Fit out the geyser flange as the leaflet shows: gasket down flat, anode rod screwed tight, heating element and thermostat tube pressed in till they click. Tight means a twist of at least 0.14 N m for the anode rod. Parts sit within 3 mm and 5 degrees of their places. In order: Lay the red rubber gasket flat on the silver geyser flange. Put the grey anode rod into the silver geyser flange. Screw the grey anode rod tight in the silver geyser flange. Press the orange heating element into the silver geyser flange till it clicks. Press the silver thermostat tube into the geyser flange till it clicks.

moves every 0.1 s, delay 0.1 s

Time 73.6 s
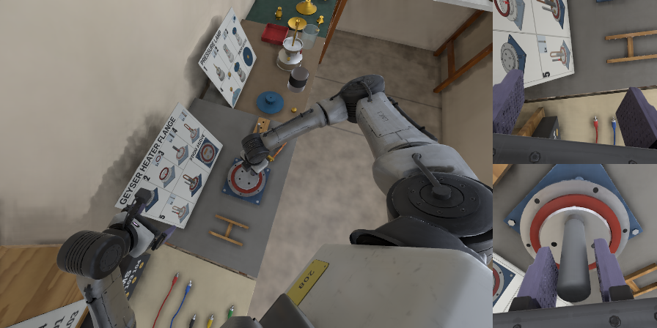C569 R508683318500600500565500424038e582606338 L439638264517590541580512441094e430647181 E456569

R519493521495499504500
R528498531493497506500
R535504536491496507500
R539508537491496508500
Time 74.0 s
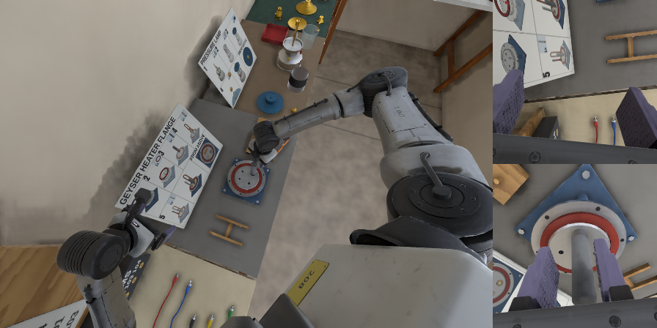C569 R518682328493599491567498426038e596598337 L439638264517590541580512441094e430647181 E456569

R541509535491496508488
R542510533491496508500
R542510533492496508500
R538511535492496509500
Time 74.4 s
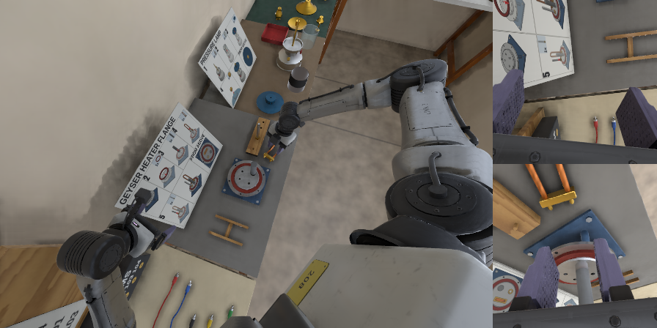C569 R536686343482596477571497430035e607592334 L439638264517590541580511441094e430647181 E456569

R532512538492496509500
R521513544492496509500
R511513548492497508500
R504514544493497508500
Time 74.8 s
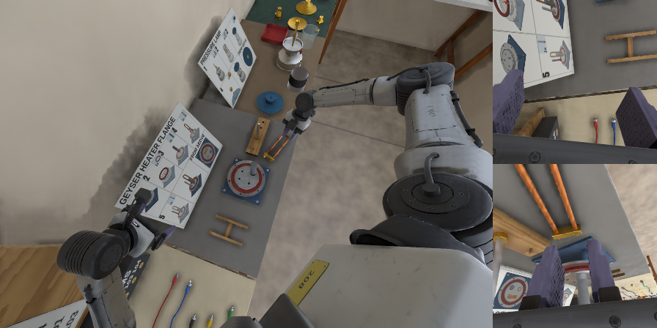C569 R548691361471589465575498434026e603598334 L439638264517590541580511441094e430647181 E456569

R501514536494497507500
R498512522496498505500
R496508510498499502500
R498505502
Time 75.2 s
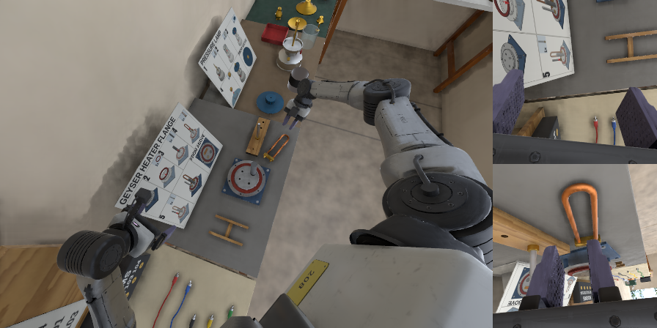C569 R549696374464583457577500436026e590608335 L439638264517590541580512441094e430647181 E456569

hold
hold
R499500500
Re498497502
